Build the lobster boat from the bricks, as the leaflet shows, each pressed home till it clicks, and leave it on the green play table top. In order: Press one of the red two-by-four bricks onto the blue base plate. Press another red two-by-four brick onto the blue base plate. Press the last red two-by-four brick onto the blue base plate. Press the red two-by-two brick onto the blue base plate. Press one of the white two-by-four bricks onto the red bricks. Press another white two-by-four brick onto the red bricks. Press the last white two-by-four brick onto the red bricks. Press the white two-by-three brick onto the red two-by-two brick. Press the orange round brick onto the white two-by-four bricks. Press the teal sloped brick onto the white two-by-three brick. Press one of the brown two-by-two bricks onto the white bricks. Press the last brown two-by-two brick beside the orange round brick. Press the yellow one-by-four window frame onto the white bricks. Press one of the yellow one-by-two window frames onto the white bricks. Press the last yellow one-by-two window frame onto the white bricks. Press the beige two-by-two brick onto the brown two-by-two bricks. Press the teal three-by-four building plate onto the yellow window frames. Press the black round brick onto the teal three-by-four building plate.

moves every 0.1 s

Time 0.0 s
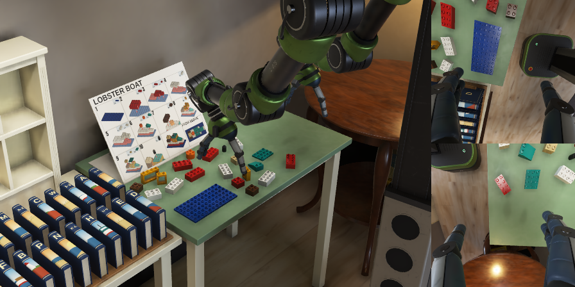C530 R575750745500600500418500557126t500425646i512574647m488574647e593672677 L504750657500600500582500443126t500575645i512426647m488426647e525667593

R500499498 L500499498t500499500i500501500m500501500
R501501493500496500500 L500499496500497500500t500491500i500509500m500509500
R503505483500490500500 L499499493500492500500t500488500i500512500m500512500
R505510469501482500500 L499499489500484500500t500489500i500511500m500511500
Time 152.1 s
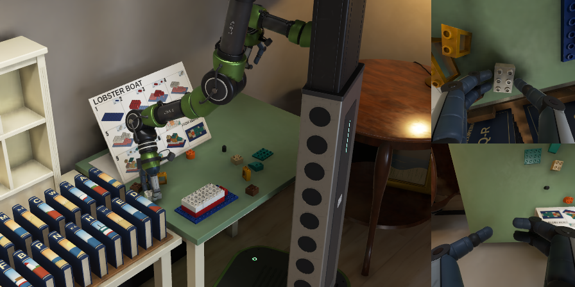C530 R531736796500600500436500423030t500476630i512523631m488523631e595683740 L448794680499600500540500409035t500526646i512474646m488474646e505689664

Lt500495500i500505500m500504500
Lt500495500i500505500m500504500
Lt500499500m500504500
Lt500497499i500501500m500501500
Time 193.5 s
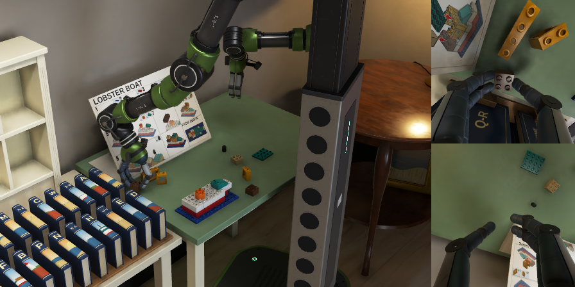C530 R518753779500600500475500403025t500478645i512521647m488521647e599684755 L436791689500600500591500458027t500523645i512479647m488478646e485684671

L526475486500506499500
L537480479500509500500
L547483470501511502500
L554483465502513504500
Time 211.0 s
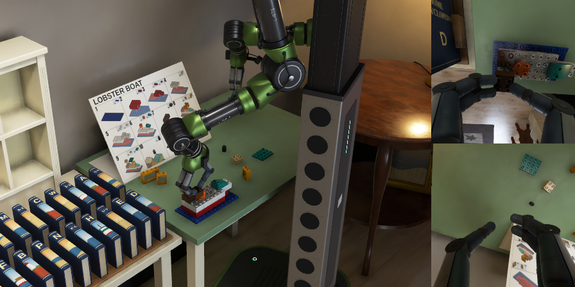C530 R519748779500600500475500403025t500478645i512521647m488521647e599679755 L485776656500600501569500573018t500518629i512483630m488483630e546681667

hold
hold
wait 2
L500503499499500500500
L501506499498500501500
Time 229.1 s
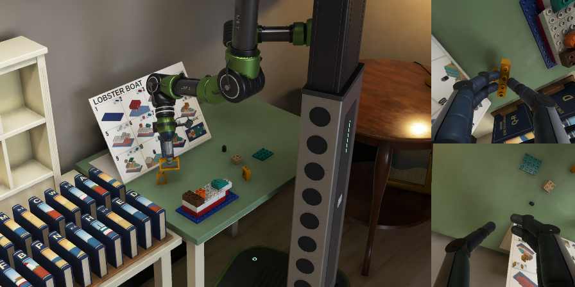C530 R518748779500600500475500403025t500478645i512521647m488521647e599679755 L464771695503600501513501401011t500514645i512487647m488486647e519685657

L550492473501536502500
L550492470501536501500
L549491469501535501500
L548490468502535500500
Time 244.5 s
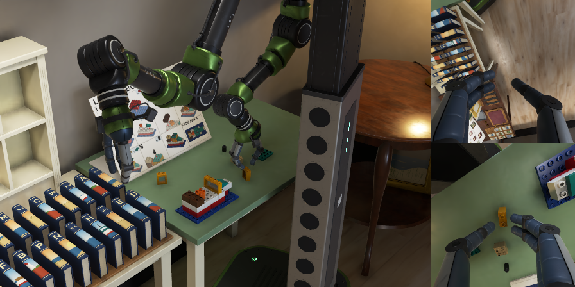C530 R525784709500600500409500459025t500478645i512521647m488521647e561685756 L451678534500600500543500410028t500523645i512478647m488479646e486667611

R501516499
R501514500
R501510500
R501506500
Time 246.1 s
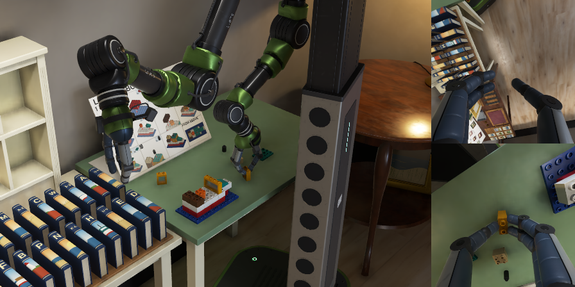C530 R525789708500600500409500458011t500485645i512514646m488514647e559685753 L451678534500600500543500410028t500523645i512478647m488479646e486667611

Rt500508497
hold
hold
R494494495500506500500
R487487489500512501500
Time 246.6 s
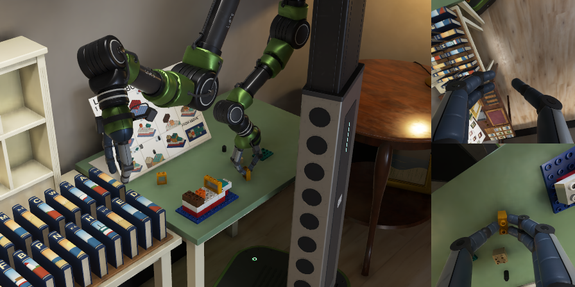C530 R525789708500600500409500459011t500486645i512514647m488514647e559685753 L451678534500600500543500410028t500523645i512478647m488479646e486667611

R479478481500520501500
R473471477501526501500
R471465475501530501500
R470461475501533500500
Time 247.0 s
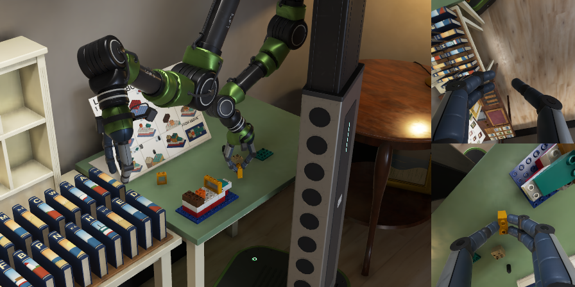C530 R517781702499600501402499482011t500486645i512514647m488514647e556685751 L451678534500600500543500410028t500523645i512478647m488479646e486667611

R471460476501534500500
R470460476501535500500
R467463473501534501500
R464467468501534501500
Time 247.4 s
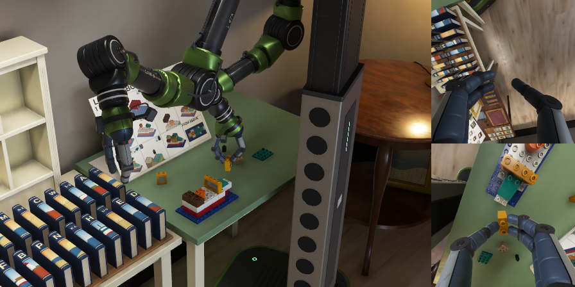C530 R508769694499600503402499518011t500486645i512514647m488514647e553684749 L451678534500600500543500410028t500523645i512478647m488479646e486667611

R459474462501534502500
R458481460500534503500
R462489462500531504500
R468496468500527504500
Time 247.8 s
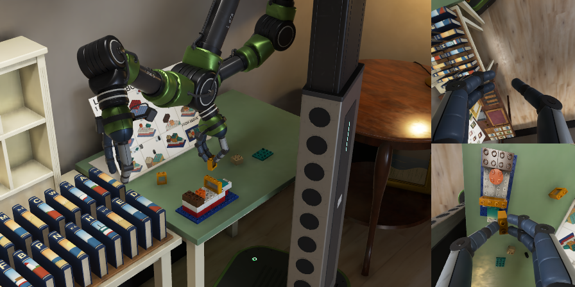C530 R495762682498600504415496552011t500486645i512514647m488514647e545682742 L451678534500600500543500410028t500523645i512478647m488479646e486667611

R477505476500520503500
R485511484499513503500
R492511492499507502500
R497508497t500507498i500493497
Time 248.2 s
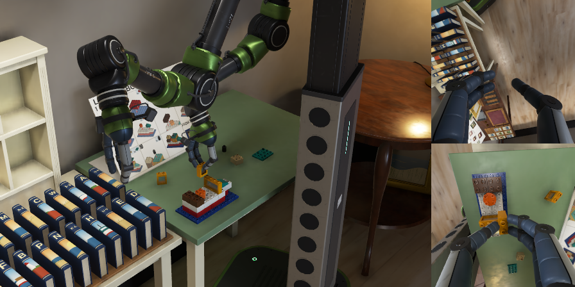C530 R489765676496600505425494566011t500486645i512514647m488514647e540680738 L451678534500600500543500410028t500523645i512478647m488479646e486667611

hold
hold
R501500500
hold
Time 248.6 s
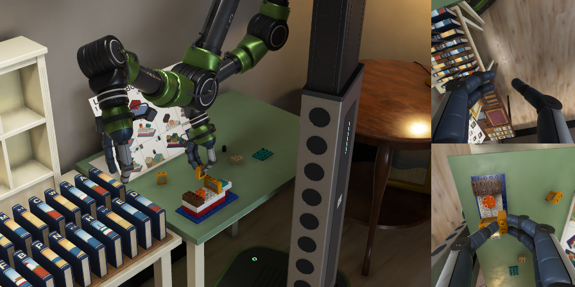C530 R488766675495600505426493567011t500485645i512514646m488513647e540680738 L451678534500600500543500410028t500523645i512478647m488479646e486667611

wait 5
R502499501
hold
hold
hold
R502501499500500499500t500511495i500492497m500491496
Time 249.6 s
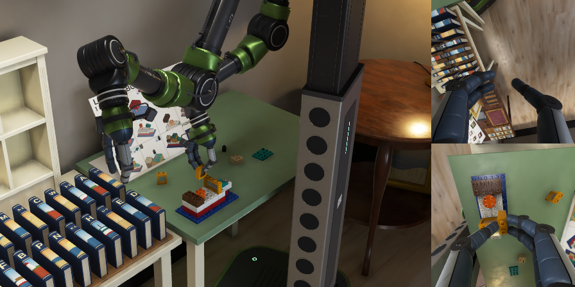C530 R488766675495600505426493567011t500485645i512514646m488513647e540680738 L451678534500600500543500410028t500523645i512478647m488479646e486667611

R501503498t500520490i500485494m500484493
R501507498500499499500t500529484i500478490m500477489
R501512499i500477489m500476488
R502517500t500527485
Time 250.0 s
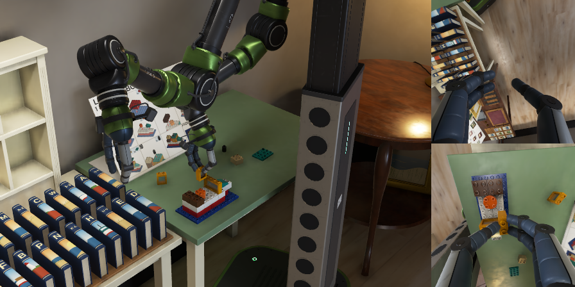C530 R489768675496600505425494566009t500487644i512514646m488513646e539680737 L451678534500600500543500410028t500523645i512478647m488479646e486667611

R502520501
R502520502500500500500
R502519502
R502515502
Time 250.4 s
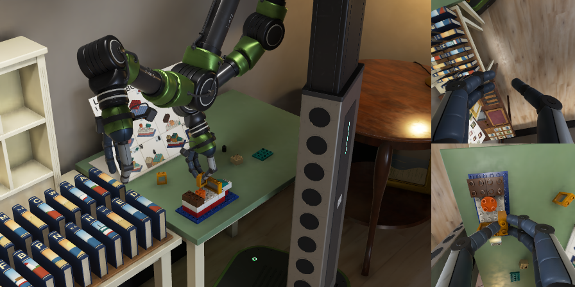C530 R489774675497600505425494566009t500487644i512514646m488513646e536678734 L451678534500600500543500410028t500523645i512478647m488479646e486667611

R502509501
hold
hold
hold
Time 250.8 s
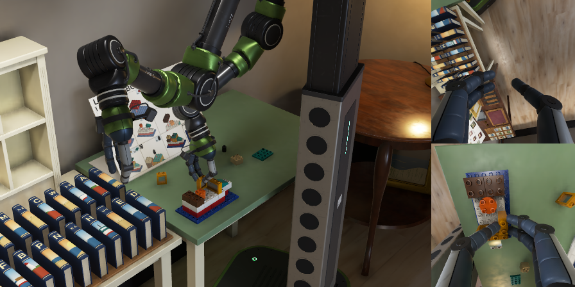C530 R489776675497600505425494566009t500487644i512514646m488513646e535678734 L451678534500600500543500410028t500523645i512478647m488479646e486667611

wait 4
R501501500500499501500
R502502500501499502500
R502503500
R502503501
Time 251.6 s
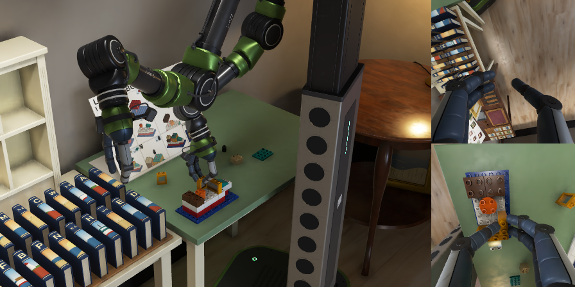C530 R489777675495600505425493566009t500487644i512514646m488513646e535678733 L451678534500600500543500410028t500523645i512478647m488479646e486667611

R502505501
R502507502
R503510502
R503513503
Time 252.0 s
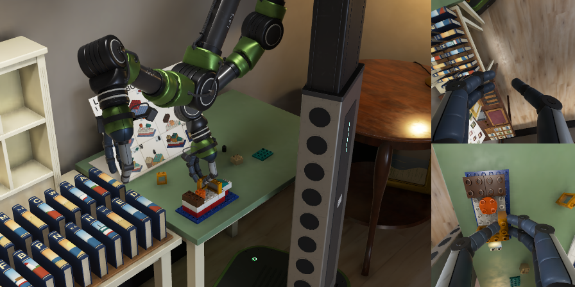C530 R489777675495600505425493566009t500487644i512514646m488513646e535677733 L451678534500600500543500410028t500523645i512478647m488479646e486667611

R503513504
R503513504
R503510504
Rm500480490
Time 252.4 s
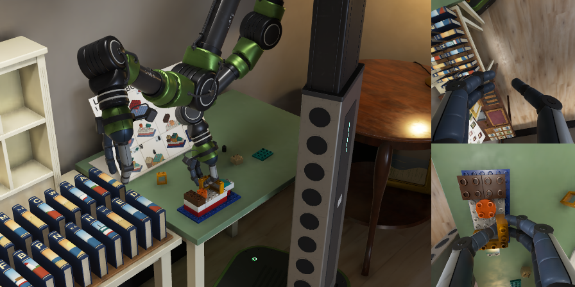C530 R490781676495600506425492566002t500491642i512511645m488510645e534677732 L451678534500600500543500410028t500523645i512478647m488479646e486667611

hold
hold
R500499500
R499498498
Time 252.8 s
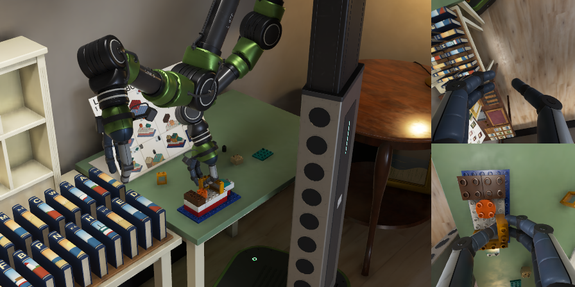C530 R490781676495600506425492566002t500491642i512511645m488510645e534677732 L451678534500600500543500410028t500523645i512478647m488479646e486667611

R498489498
R499480498
R500481500
hold
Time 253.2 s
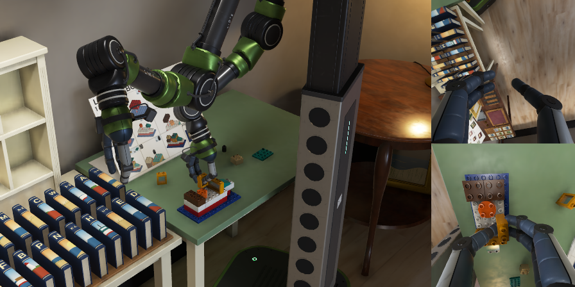C530 R489777675495600505425493566002t500491642i512511645m488510645e536678733 L451678534500600500543500410028t500523645i512478647m488479646e486667611

hold
hold
hold
hold
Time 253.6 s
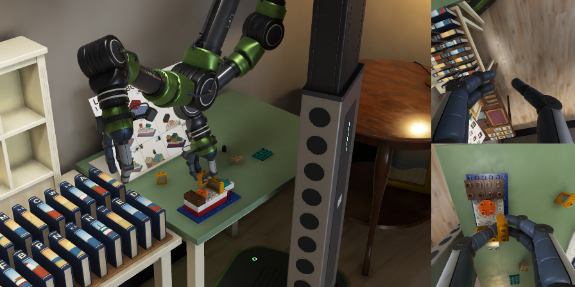C530 R489776675495600506425493566002t500491642i512511645m488510645e536678734 L451678534500600500543500410028t500523645i512478647m488479646e486667611

R501509500
R502518500
R502519501
R502514501
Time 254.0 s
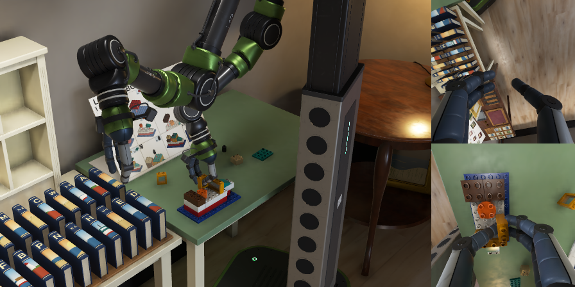C530 R489780675495600506425493566002t500491642i512511645m488510645e534677732 L451678534500600500543500410028t500523645i512478647m488479646e486667611

R501507501
R501503501
hold
hold
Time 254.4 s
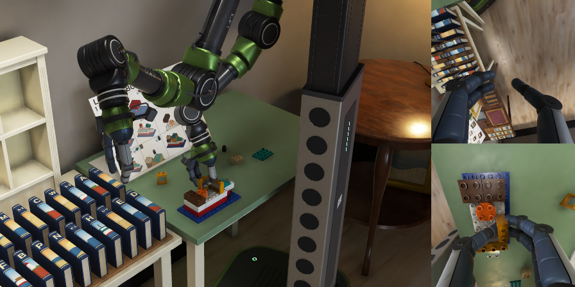C530 R489781675495600506425493566002t500491642i512511645m488510645e533676731 L451678534500600500543500410028t500523645i512478647m488479646e486667611

Rt500522488
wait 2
R501501501
R501500501t500517492i500484493m500484493
R501499501t500506498i500494498m500494498
Rt500499500i500501500m500501500
Rt500498500i500502500m500502500
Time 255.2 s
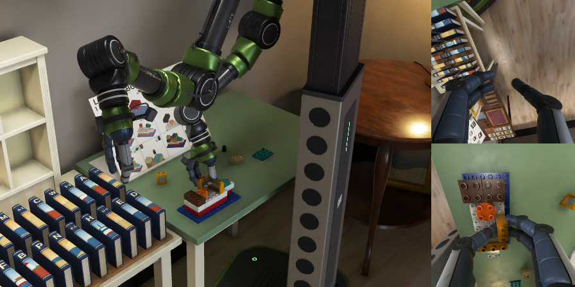C530 R489781675495600506425493566006t500489643i512512645m488512646e533676731 L451678534500600500543500410028t500523645i512478647m488479646e486667611

Rt500497500i500503500m500503500
Rt500497500i500504500m500504500
R502500501t500491501i500507500m500508500
Rt500492502i500506501m500507501
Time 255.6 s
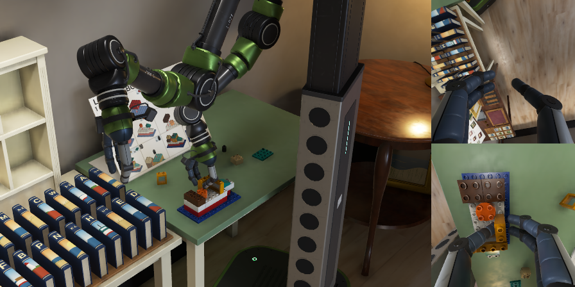C530 R489781675495600506425493566017t500483644i512517645m488517646e533676731 L451678534500600500543500410028t500523645i512478647m488479646e486667611

Rt500493502i500505501m500506501
hold
Rt500498501
hold
Rt500499500
Rt500499500
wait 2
R502492502498500499500
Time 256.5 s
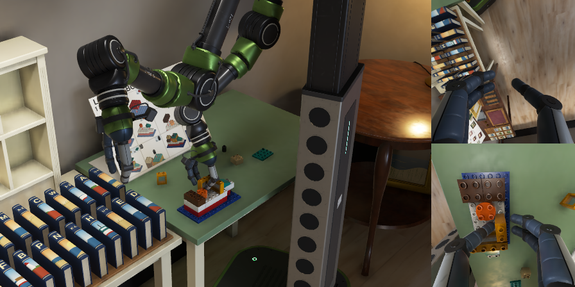C530 R489781675495600506425493566027t500477645i512521646m488521646e533676731 L451678534500600500543500410028t500523645i512478647m488479646e486667611

R503485503496499497500
R505479504495500496500
R505477504495500496500
R504483503
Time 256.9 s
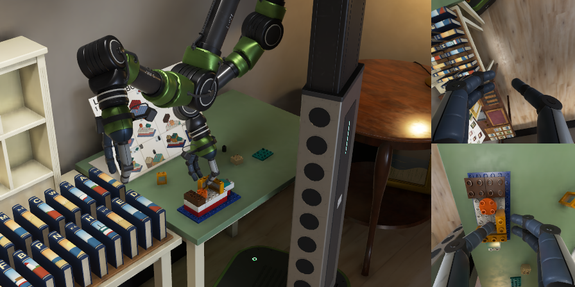C530 R490776676498600501425498566027t500477645i512521646m488521646e536678735 L451678534500600500543500410028t500523645i512478647m488479646e486667611

hold
hold
R501498500t500504500i500497500m500496500
Rt500508500i500494500m500493500
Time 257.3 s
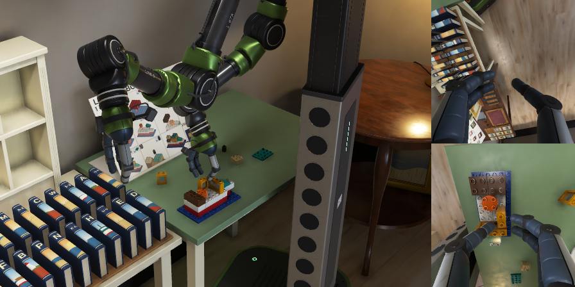C530 R490774676500600500425500566026t500478645i512520646m488521646e537679737 L451678534500600500543500410028t500523645i512478647m488479646e486667611

Rt500508498i500495499m500494499
Rt500502500i500498500m500498500
Rt500504500i500496500m500496500
Ri500497501
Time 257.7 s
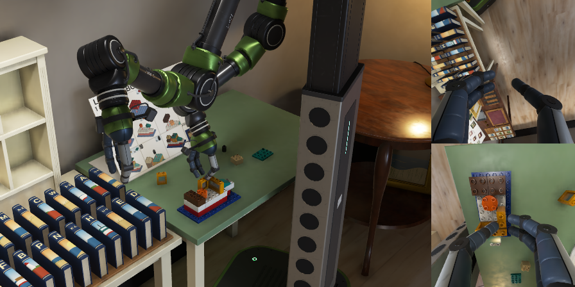C530 R490774676500600500425500566014t500484645i512516646m488516646e537679737 L451678534500600500543500410028t500523645i512478647m488479646e486667611

Ri500496500m500496500
Rt500506498i500496499m500495499
Rt500516493i500488495m500487495
R501501501t500503499i500498499m500498499
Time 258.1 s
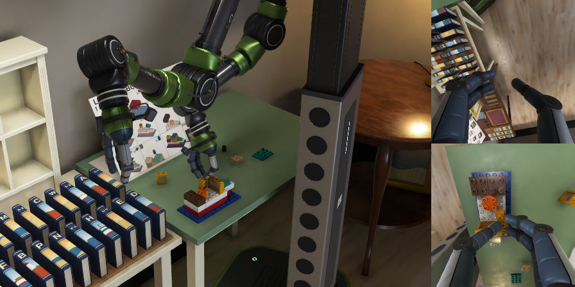C530 R490774676500600500425500566000t500493643i512510645m488508645e537679737 L451678534500600500543500410028t500523645i512478647m488479646e486667611

R501503501t500495503i500502502m500503502
R502505501t500491504
R503508502m500504502
R504512503t500494502m500504502
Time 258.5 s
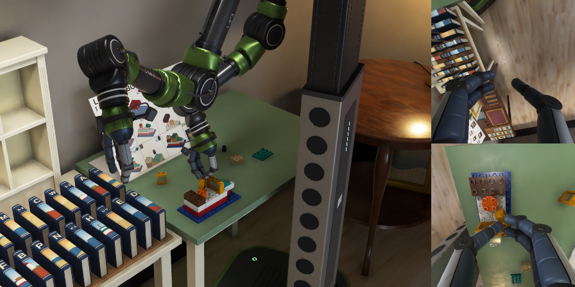C530 R490774676500600500425500566001t500492644i512511647m488508645e537679736 L451678534500600500543500410028t500523645i512478647m488479646e486667611

R504516504t500494502m500505502
R504516504t500493503m500506503
R504516505m500508504 L500500500
R504516505i500499500m500507504
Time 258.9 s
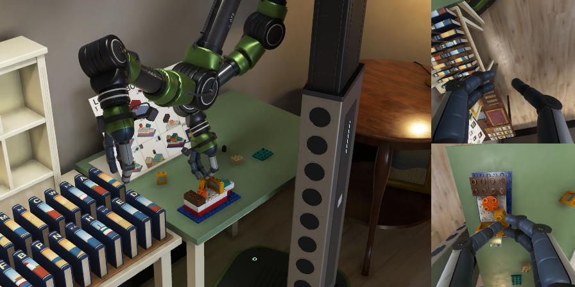C530 R490774676499600499424500566002t500490643i512511647m488507643e537679736 L452678534500600500543500410028t500523645i512478647m488479646e486666611

Rt500499501i500496499m500503503
Rt500501500i500495498m500502502
R503515506501500500500
R503515506
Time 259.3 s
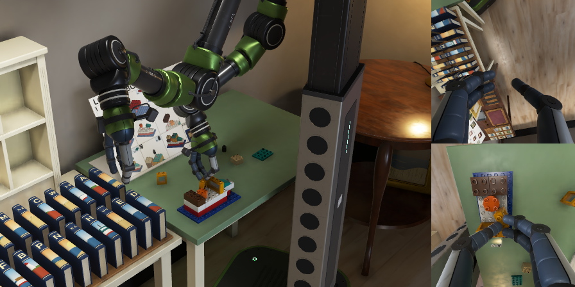C530 R491775675500600499424501565000t500490643i512508646m488505642e537679736 L452678534500600500543500410028t500523645i512478647m488479646e486667611

R503516506
R503517506
hold
hold
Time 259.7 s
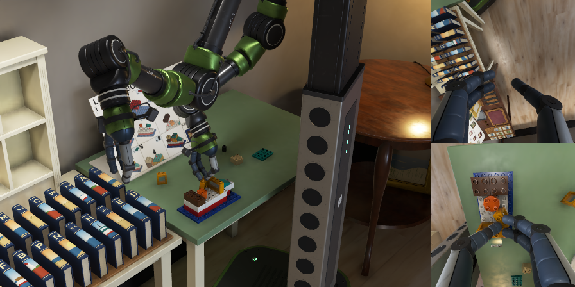C530 R491775675500600498424501565000t500490642i512508645m488504642e536679736 L452678534500600500543500410028t500523645i512478647m488479646e486667611

hold
Ri500499500
hold
hold
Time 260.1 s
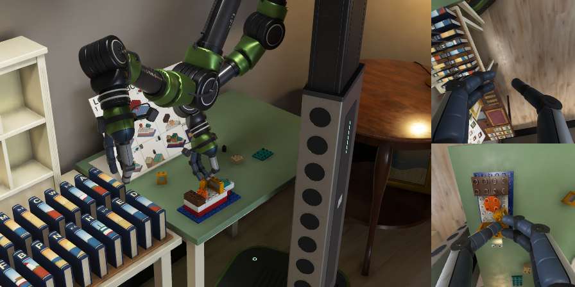C530 R491775675500600498424501565000t500489643i512507645m488504642e536679736 L452678534500600500543500410028t500523645i512478647m488479646e486667611

R503517507
R503518508
hold
hold
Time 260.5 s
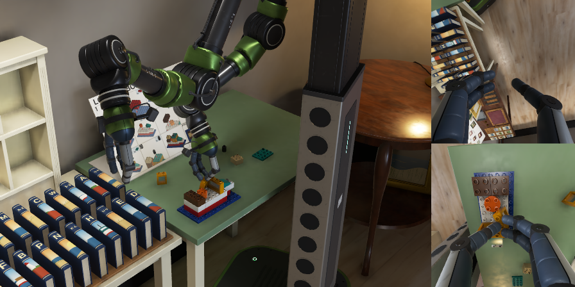C530 R491775675500600498424502565000t500488643i512506645m488503641e536679736 L452678534500600500543500410028t500523645i512478647m488479646e486667611

hold
R502519508
hold
R502519509
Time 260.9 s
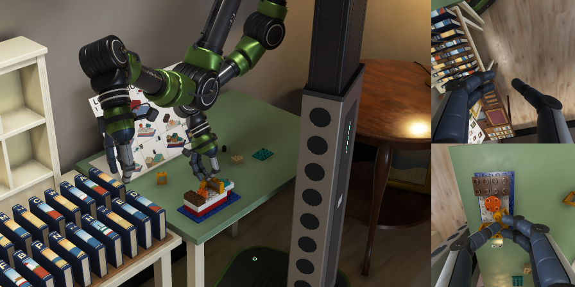C530 R491775675500600498424502565000t500488643i512506645m488502641e536679736 L452678534500600500543500410028t500523645i512478647m488479646e486667611

hold
hold
R501507507
R499497505t500502500m500505503
R499495504t500501500m500501501
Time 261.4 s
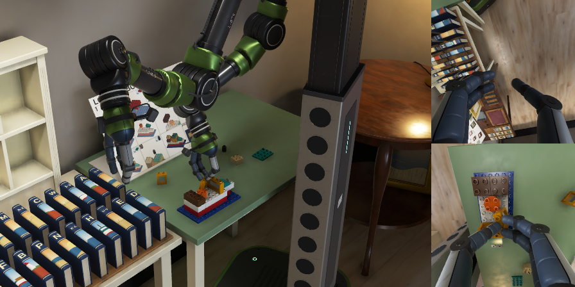C530 R491775675500600498424501565000t500489643i512507645m488503642e537679736 L452678534500600500543500410028t500523645i512478647m488479646e486667611

Rt500498500i500500499m500499499
Rt500496500i500502499m500500498
Rt500492501i500510501m500508501
Rt500491502i500513502m500514504
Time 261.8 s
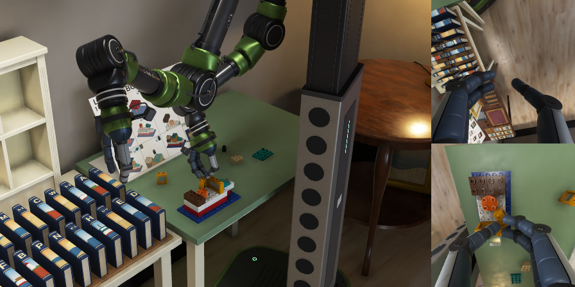C530 R490774676500600500424500566005t500485643i512509645m488505641e538679737 L451678534500600500543500410028t500523645i512478647m488479646e485667611

Ri500512501m500514504
Rt500496502i500507501m500511503
Rt500498501
Rm500504501
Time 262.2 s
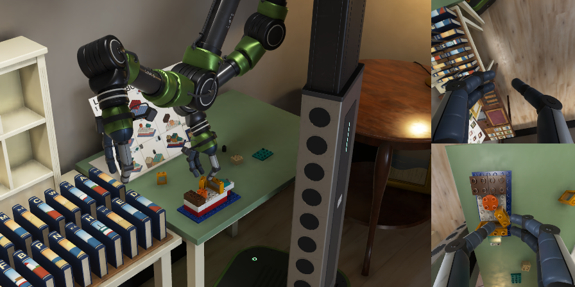C530 R490774676500600500424500566025t500478645i512521646m488519646e538679737 L451678534500600500543500410028t500523645i512478647m488479646e486667611

Rt500499500i500501500
hold
hold
R501500500500494500500
R500500499500487500500
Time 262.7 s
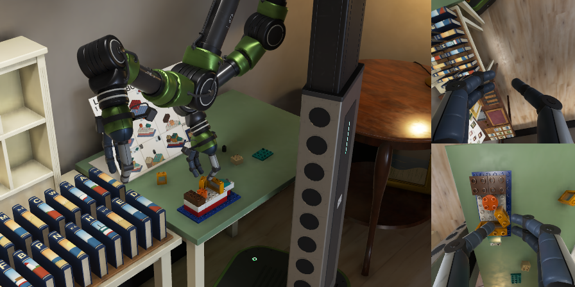C530 R491774676500600500424500565027t500477645i512521647m488521646e537679737 L451678534500600500543500410028t500523645i512478647m488479646e486667611

R499500498500481500500
R499500498500479500500
R499499499500478500500
R499499499500479500500
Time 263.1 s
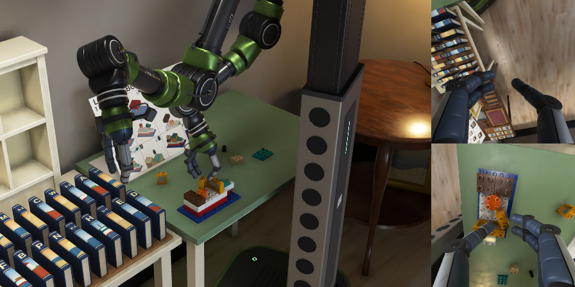C530 R490774675500600500412500548027t500477645i512522647m488521646e533677733 L451678534500600500543500410028t500523645i512478647m488479646e486667611

R499499499500478500500
R500500499500480500500
R500502499501485500500
R501505500501491500500
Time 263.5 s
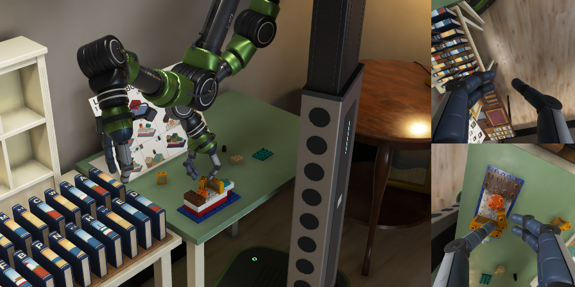C530 R489774675500600499404500528027t500477645i512522647m488521646e529674729 L451678534500600500543500410028t500523645i512478647m488479646e486667611

R501507500
R501507500
R501504500
hold
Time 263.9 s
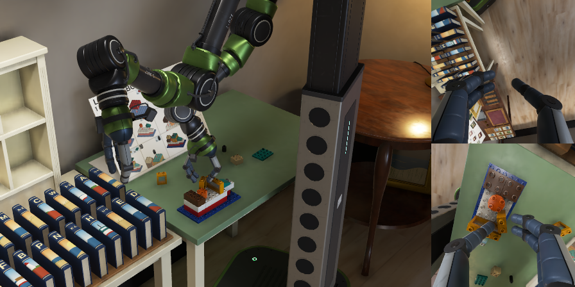C530 R489776675500600500403500524027t500477645i512522647m488521646e526672726 L451678534500600500543500410028t500523645i512478647m488479646e486667611

hold
Rt500504500i500496500m500497500
Ri500495500m500496500
Rt500504500i500495500
Rt500504500i500495500m500496500
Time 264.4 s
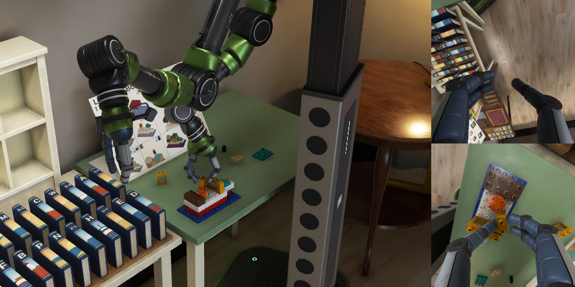C530 R489776675500600500403500525020t500481645i512517647m488518646e526671726 L451678534500600500543500410028t500523645i512478647m488479646e486667611

Rt500504500i500495500m500496500
Rt500504500i500495500m500496500
Rt500504500i500495500m500496500
Rt500501500i500499500m500501500
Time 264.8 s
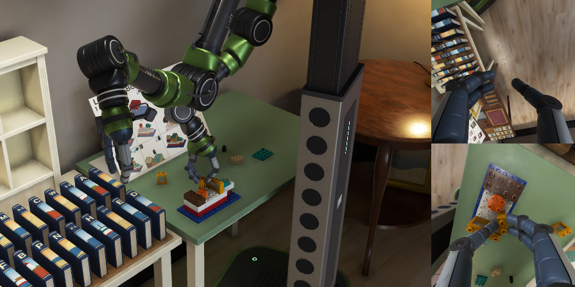C530 R489776675500600500403500525013t500484646i512513647m488515646e526671726 L451678534500600500543500410028t500523645i512478647m488479646e486667611

Rt500504498i500497498m500498499
Rt500507497i500495497m500496498
Rt500508496i500493497m500493498
Rt500507497
